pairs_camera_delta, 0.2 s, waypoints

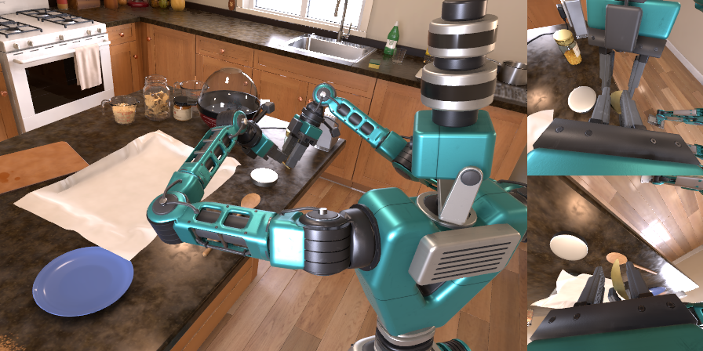R 69 -47 1160, -48 84 25, 37 45 -81, 40. L 40 -59 1136, 56 33 76, 52 57 -64, 20. Camera 700, 9 -84 -53

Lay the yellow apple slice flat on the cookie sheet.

R: position x=+89 y=-17 z=+15 | L: position x=-24 y=+0 z=+1 grip=-1
